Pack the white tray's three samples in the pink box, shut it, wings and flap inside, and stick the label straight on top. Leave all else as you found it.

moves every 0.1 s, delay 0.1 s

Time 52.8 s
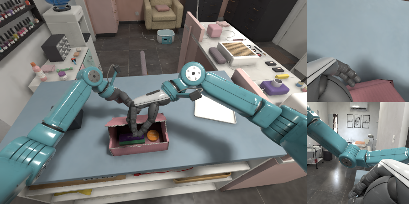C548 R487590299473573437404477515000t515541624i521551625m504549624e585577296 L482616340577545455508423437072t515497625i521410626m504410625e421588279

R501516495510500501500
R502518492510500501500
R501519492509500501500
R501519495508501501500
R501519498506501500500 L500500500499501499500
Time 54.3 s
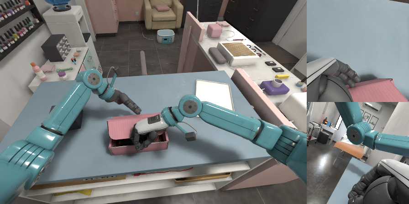C548 R487617301469591471405468502000t515541624i521551625m504549624e589586287 L482617340577547457508426434071t515497625i521410626m503411626e420589277

hold
Lm500505499
hold
Lm500503500
R500502503502500500500 L500500498501500500500
R499504506507501501500 L500500497504501500500m501502500
R499506509512501501500 L500501497508501501500
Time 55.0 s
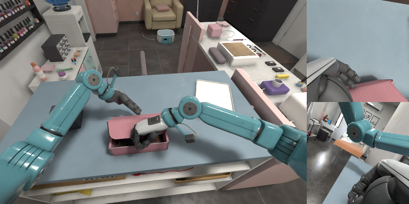C548 R487618302469592475405468501000t515541624i522551625m504549624e589586287 L482617340577548457508427432070t515497625i521410626m503413625e420590276

R499507509516501502500 L501502496511500502500m501501500
R499507507517501502500 L502503494513500502500m500498500
R500504504515500502500 L502504493514500502500m500496500
R500501502512500502500m500501500 L501506493514501502500t494499500
R500500501509501502500 L501507493514501502500t491498500m500498500
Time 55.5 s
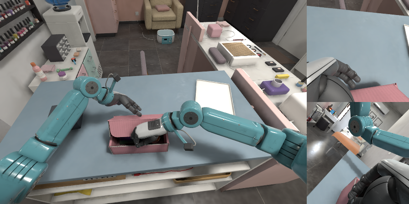C548 R486622306466594499406466493000t515541624i522551625m504548624e592587285 L483617338575557468509442419072t522498625i521410626m504412625e416594271

R500500501506501501500 L501507493514500502500t489498500
R500499501504500501500 L501508493514500502500t488497499
R500499500502500500500 L500508494514500502500t488496499
R500499499501500500500 L500507495513501502500t489496499
R501498496 L500506496511501502500t490496499
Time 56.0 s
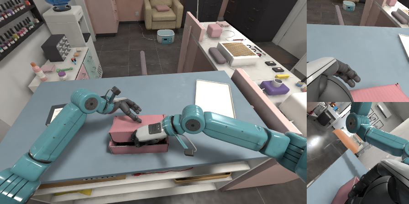C548 R486622306464593509407465490000t515541624i522551625m504550624e593588283 L483619336574565482511462408072t517498624i521410626m504410625e413599262

R503496493 L500507496511500502500
R506494490 L499507496511500502500
R508492486 L500507496511500502500t492497500
R512491485 L500506497512500501500
R516490487 L500506497512500501500t497499501
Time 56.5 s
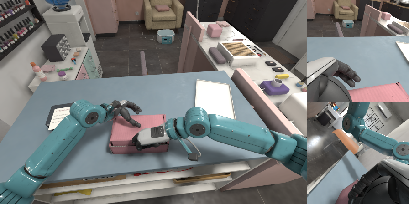C548 R489620301464593510407465489000t515541624i522551625m504550624e596587281 L483621335572569494511480403070t511496624i521410626m504410625e411602255

R520489492 L500507497512500502500t498499500
R523489496 L500506498512500502500t499499500
R525489500500500500500 L500506498511500502500t500499500
R527489504 L500505498510500501500t501499500
R526490507 L500505498508500501500
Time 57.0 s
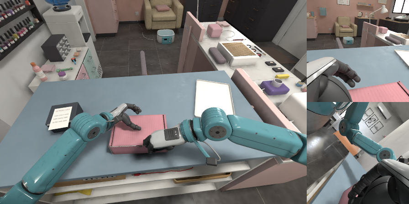C548 R499615298464593510407465490000t515541624i522551625m504550624e607582276 L483623334570571508511500401071t511496624i521410626m504410625e410605247

R521493508 L501506499506500501500t500499500
R513496506 Lt499499500
hold
R502500501
hold
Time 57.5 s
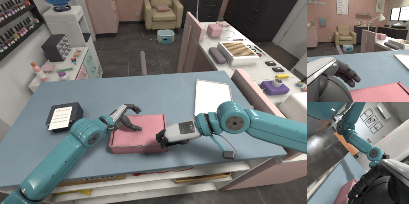C548 R508611301464593510407465490000t515541624i522551625m504550624e614575274 L483623334570570513511508401071t516496624i521410626m504410625e410606245

hold
R500500502 L499500500t497496500i500502500m500503500
R499500504499501499500 L494493499500499500500t498491500i500508500m500508500
R499499506499501498500 L483484498497500498500t499488500i500511500m500512500
R499499508499501497500 L471477496492501495500t501489500i500511500m500512500
R499499510499502496500 L458477494484501491500t500490500i500512500m500512500
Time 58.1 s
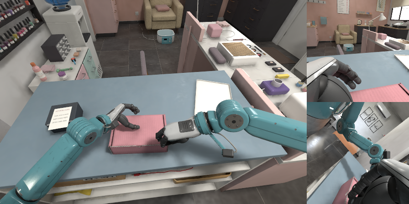C548 R508611302466593509406466491000t515541624i522551625m504550624e613575275 L480620333571570512511506401056t515489624i521417626m504418625e407605244

R499499513499503496500 L449480491479501488500t500491500i500507500m500505500
R499499515499503495500 L444481490476502487500t500498500i500506500m500505500
R499499517498503494500 L442483490475502487500t500497500m500503500
R498498520498504494500 L442485490475499486500i500503500m500502500
R498498522498504493500 L444488489476496486500t501488498i500508498m500504499
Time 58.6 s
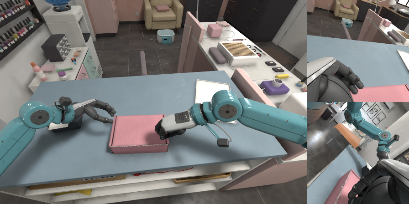C548 R508611309474596508404474496000t515541624i522551625m504550624e609575280 L455610328583555488507469405034t515479624i521429626m504429625e387591244

R498498522498504493500 L447494487477489487500t500499500i500502500m500501500
R499498522498504493500 L450500487477483489500t500501500i500498500
R499498522498504492500 L453506486477477491500e480480472
R498498523498504492500 L455508486477474491500i500498500m500499500
R498498523498504493500 L456509485477473492500
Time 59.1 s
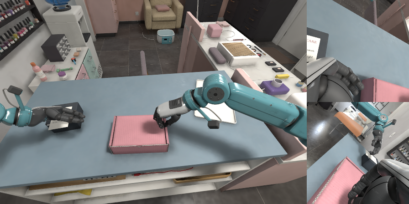C548 R508610320487599505401487503000t515541624i522551625m504550624e602573288 L428606321595529493515431429029t515475624i521431625m504431625e376581234

R498498522498504493500 L456509486477473492500
R499498521498504493500 L458510487478473492500
R499499519498504494500 L460513488479472491500
R499499516498503495500 L466519491481471490500
R499499513499503495500 L471524494483471490500
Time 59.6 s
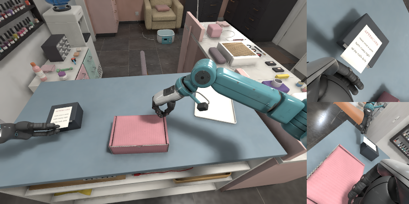C548 R508609331499600502401499511000t515541624i522551625m504550624e593570295 L406611316593518531527407474030t515476624i521431625m504431625e369569221

R499499511499502496500 L476528498485471490500
R499499510499502497500 L481528500487473491500
R500499507500501498500 L487523500490479493500
R500500505500501498500 L491515500494486496500
L496508500497493498500
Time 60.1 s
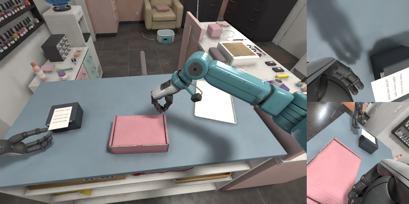C548 R507608337506600499401506514000t515541624i522551625m504550624e589568299 L393624316572517568514401509030t515476624i521431625m504431625e369568216

hold
R500500500
hold
hold
L504500507t500495500i500504500m500505500
L508500514
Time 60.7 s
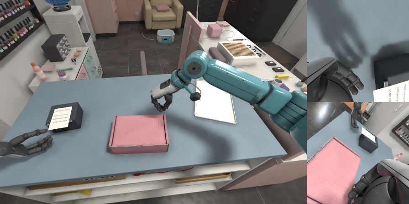C548 R507608337507600499401507515000t515541624i522551625m504550624e588568299 L392626316568517571512402512030t515476624i521431625m504431625e370569216

L512501520i500504500m500505500
L513502521t500496500i500504500m500505500
L513502517i500504500m500505500
L510502511t500497500i500505500m500505500
L505501506t500496500i500505500m500505500
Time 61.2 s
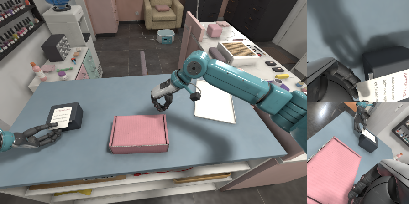C548 R507608337507600499401507515000t515541624i522551625m504550624e588568299 L398627325568517571512401512015t515469624i521438625m504439625e372575223

Li500505500m500505500
L500500500t500496500i500505500m500505500
Lt500496500i500505500m500505500
Lt500496500i500505500m500505500
Lt500496500i500505500
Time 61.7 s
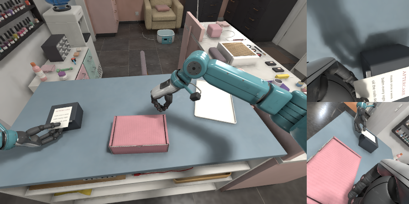C548 R507608337507600499401507515000t515541624i522551625m504550624e588568299 L399627326568517571512401512002t516464624i521445626m504447626e373576224

Lt499496500
Lt500499499i500501499
Lt500496498i500503498m500503498
L500498500t501492497i500505498m500504498
R499500500 L500495500t501490497i500506498
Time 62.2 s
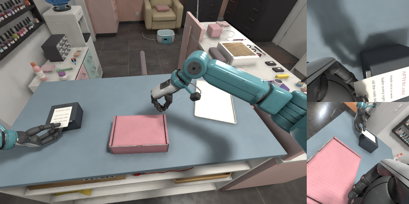C548 R507608337507600499401507515000t515541624i522551625m504550624e588568299 L399627326568517571512401512000t515462624i521449625m504449625e372576224

R498501499 L499489501
R497501499 L499481502i499507497
R497501499500501500500 L502474503t500491497m501503499
R497501499 L508472503499501500500
R496502498500501500500 L522473502498502500500i499506498
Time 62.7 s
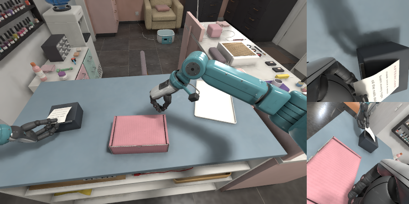C548 R506609337507600499402507516000t515541624i522551625m504550624e588568299 L399618327568517571512402512000t516461624i521449625m504450625e371572224

R496502498500501500500 L538477500497503499500
R496502498500502500500 L552480497496504499500
R497502499 L560482496495504499500
R496502499 L563485495494504499500
R496502499500501501500 L564488494494504499500
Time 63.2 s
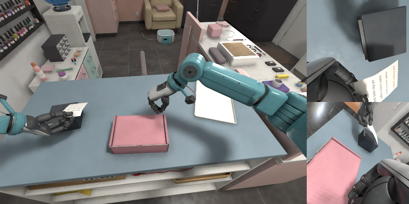C548 R504610336507600499402507518000t515541624i522551625m504550624e586569300 L423607326572522566512403519000t516461624i521449625m504450625e370570229

R497501499 L561492494495504499500
R497501499500501500500 L556496493497504499500
R497501498 L552500492497503499500e536543519
R497502498500501500500 L553502491497503500500e561564515
R497502499500501500500 L556503491496503500500e578567513
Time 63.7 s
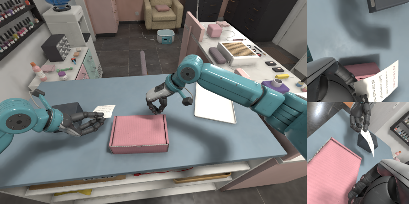C548 R503611335507600499402507519000t515541624i522551625m504550624e586570300 L453605322576526560513404525000t516461624i521449625m504450625e381584241

R497501499500501500500 L559503491496502499500e581552512
R497501499500501500500 L559503490496502499500e576536510
L549503491497502500500e559522506
R498501499500501500500 L535502494498502500500e540511504
L519501497e521505501
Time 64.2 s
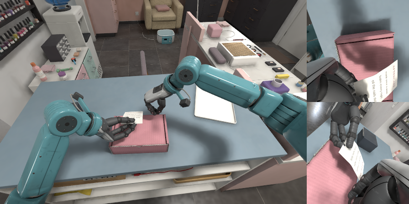C548 R501611335507600499402507521000t515541624i522551625m504550624e584570300 L481606318579528555513406530000t516461624i521449625m504450625e418608247

hold
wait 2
L500500500
hold
R497501500 L500503500
R492501500 L500506500499500500500
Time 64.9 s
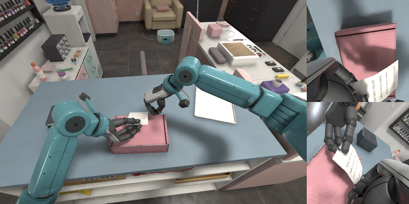C548 R501611335507600499403507522000t515541624i522551625m504550624e584571300 L484606317579528554513406531000t516461624i521449625m504450625e424610248

R486502500 L501511499497500500500
R481503501e485499506 L501515498495500499500
R479506501 L501516498493501499500
R480508500 L500514498491501499500
R482510500 L500511498490500500500
